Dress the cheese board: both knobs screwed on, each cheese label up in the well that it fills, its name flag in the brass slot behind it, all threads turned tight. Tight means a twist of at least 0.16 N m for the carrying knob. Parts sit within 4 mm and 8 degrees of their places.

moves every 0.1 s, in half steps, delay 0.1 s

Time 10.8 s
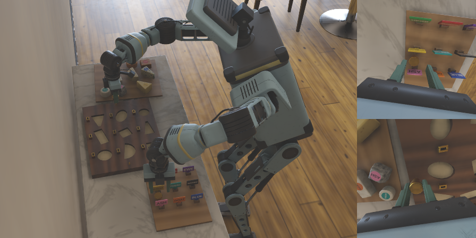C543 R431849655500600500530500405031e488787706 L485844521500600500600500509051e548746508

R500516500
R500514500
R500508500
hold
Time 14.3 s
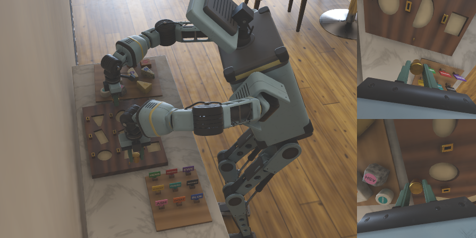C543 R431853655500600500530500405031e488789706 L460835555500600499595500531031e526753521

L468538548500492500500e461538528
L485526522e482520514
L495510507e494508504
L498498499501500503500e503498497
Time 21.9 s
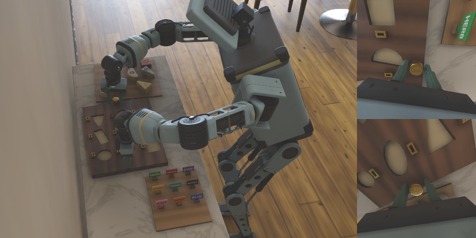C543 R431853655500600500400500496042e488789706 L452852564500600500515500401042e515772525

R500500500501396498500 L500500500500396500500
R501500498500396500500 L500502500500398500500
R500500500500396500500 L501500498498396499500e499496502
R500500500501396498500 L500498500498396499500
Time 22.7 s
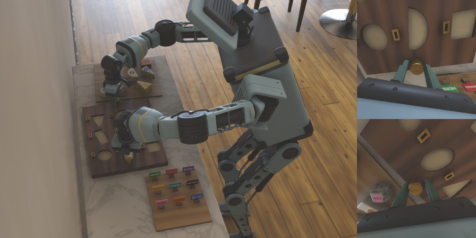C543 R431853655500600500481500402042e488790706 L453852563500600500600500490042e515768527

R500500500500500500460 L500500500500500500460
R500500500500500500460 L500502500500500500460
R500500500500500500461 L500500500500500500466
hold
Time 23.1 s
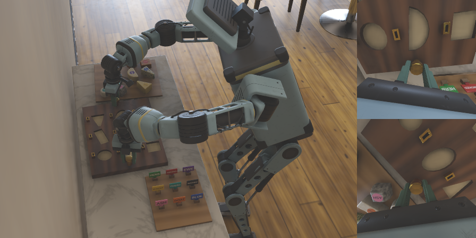C543 R431853655500600500482500402031e488790706 L453852563500600500600500491031e515768527

R501500498500508500500 L500500500500508500500
R501500498500544500500 L500500500500544500500
R501500498500582500500e501492498 L500500500500582500500
R501500498499600502500 L500500500500600500500
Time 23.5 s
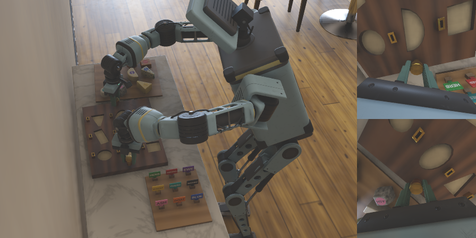C543 R431853655500600500461500408031e488790706 L453852564500600500595500469031e515768527

R499500497499604502500 L500500500501604498500
R499500497499604502500 L500500500501604498500
R499500497499606502500 L500500500501606498500
R499500497499606502500 L500500500500604500500e503516493
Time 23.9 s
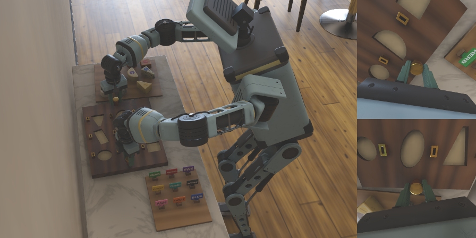C543 R431853656500600501408501460031e488789706 L452852564500600500547500412031e515770526

R499500497499606502500 L500500500500604500500
R497500497499604504500 L500500500501606498500
R497500497499604504500 L500500500501606498500
R497500497499604504500 L500500500500604500500
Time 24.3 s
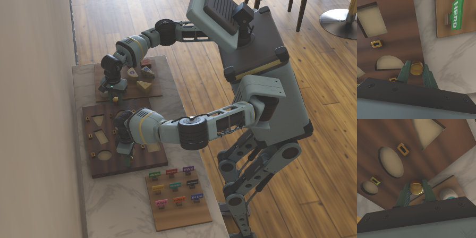C543 R431853656501600500407501536031e488789705 L452852564500600500472500404031e515772525

R497500497499606504500 L501500498502604501500
R495500496501606503500 L501500498503606499500e502510494
R495500496501606503500 L499500497501606498500
R494500498500606504500 L499500497501604498500
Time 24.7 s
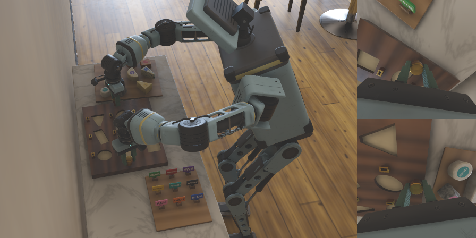C543 R431853655501600500468500595031e488789706 L453852564500600500408500460031e515774525

R494500498500604504500 L499500497501604498500
R494500498501604503500 L499498497500604500500e501510496
R494498498499606502500 L499498497500604500500
R496498500499606502500 L497498497500604500500
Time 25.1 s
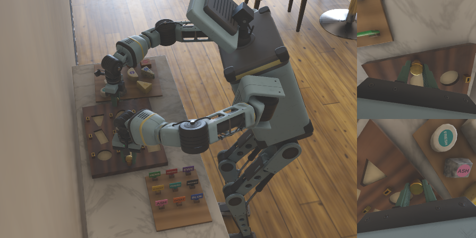C543 R431853655501600500534500594031e488789706 L453852564500600500403500526031e516775524

R496498500501604503500e499492497 L497498497500606500500
R496498500501604503500 L497498497500604500500
R496498500499604502500 L497498497500604500500e501508498
R496498500499606502500 L496498499500604500500
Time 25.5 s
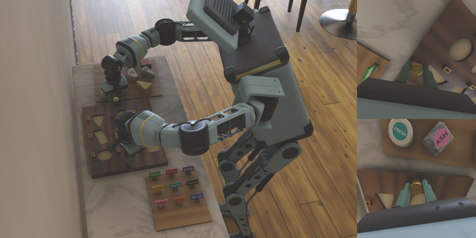C543 R431853655501600500594500535031e488788705 L453852564500600501458500591031e516777523

R496498500499606502500 L496498499499604502500
R497498501499606502500 L496498499499606502500
R497498501501598503500 L496498499499598502500e498508499
R497498501501560503500 L496498499500562500500
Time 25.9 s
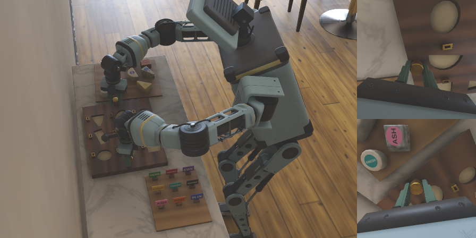C543 R431854655501600500592499461031e488788705 L453852564500600500532500595031e516778523

R497498501501522503500
hold
hold
R497498501500500500511 L496498500499500502511
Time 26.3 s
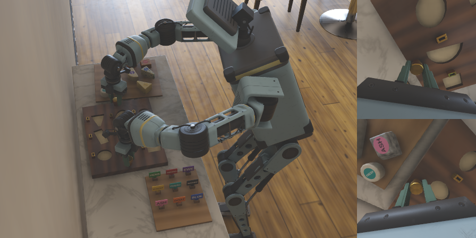C543 R431854655500600500588500452031e488788705 L453852564501600500541500591031e516778523

hold
R500500500
hold
R500500500499492502500 L500500500500492500500
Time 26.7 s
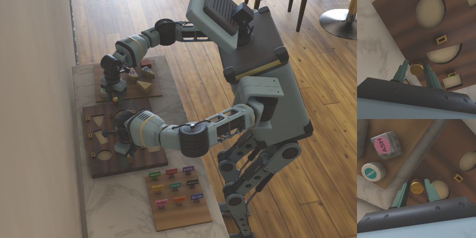C543 R431853655500600500588499452042e488788705 L452852564500600499542500591042e516778523

R500500500500458500500 L500500500500456500500
R500500500500420500500 L500500500500418500500
R501500498500400500500 L500500500500400500500
R500500500500396500500 L500500500499396502500e500498500
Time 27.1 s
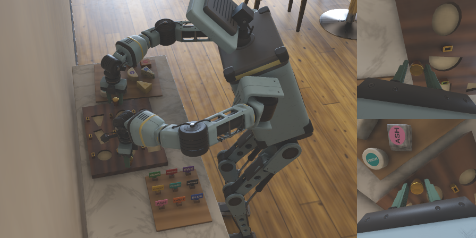C543 R431853655500600500599500490042e488788706 L452852564500600500502500600042e516778524

R502500501503394499500 L502500501499394502500
R500500500502396501500 L502500501500396500500
R501500498500396500500 L500500500500396500500
R500500500501396498500 L500500500500396500500e497498503
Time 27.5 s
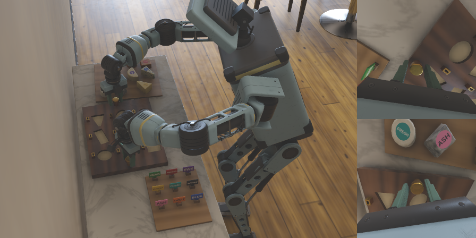C543 R431853655500600500578500563042e488788706 L453852564500600500432500573042e516776524

R500500500501396498500 L500500500500396500500
R500500500500396500500 L501500498500394500500
R500500500500396500500 L500498500500394500500
R499500502500396500500 L500498500500396500500e499494502
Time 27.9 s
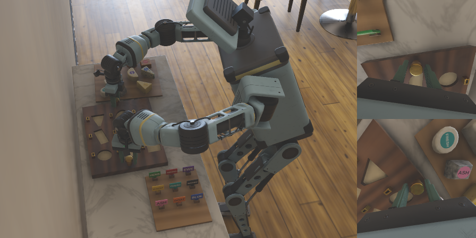C543 R431853655500600500502500600042e488789706 L453852563500600500400500494042e516774524

R500500500500396500500 L500500500500396500500
R500500500500396500500 L500502500500396500500
R500500500501396498500 L500500500498394499500e499498502
R500500500501396498500 L500500500498394499500
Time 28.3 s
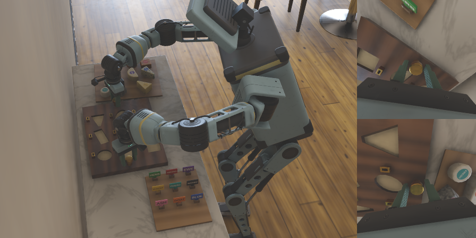C543 R431853655500600500432500573042e488789706 L453852564500600500433500426042e515774525

R501500498500396500500 L500500500500396500500
R500500500500396500500 L500498500500396500500
R499500502501396498500 L500500500500396500500
R500500500501396498500 L500500500500396500500
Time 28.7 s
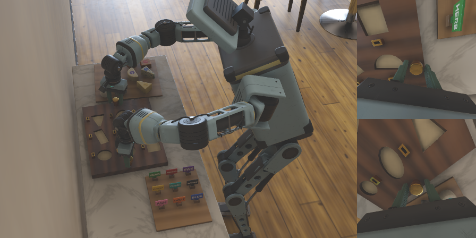C543 R431853655500600500400500505042e488789706 L453852564500600500504500400042e515772526

R501500498500396500500 L500500500500396500500e499494502
R500500500500396500500e499494502 L500500500500396500500
R500498500500396500500 L500500500498396499500
R498496499500396500500 L500498500497394501500
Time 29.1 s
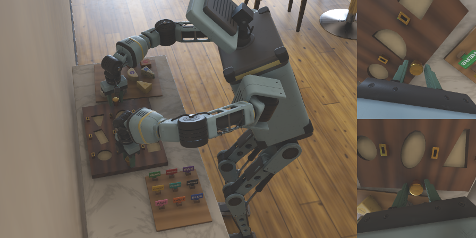C543 R431853655500600500419500442042e488789706 L452852564500600500566500425042e515771526

R500504500501396498500 L502502501500394500500e499496502
R500502500501404498500 L500500500500402500500
R500500500500438500500 L498500499500438500500
hold
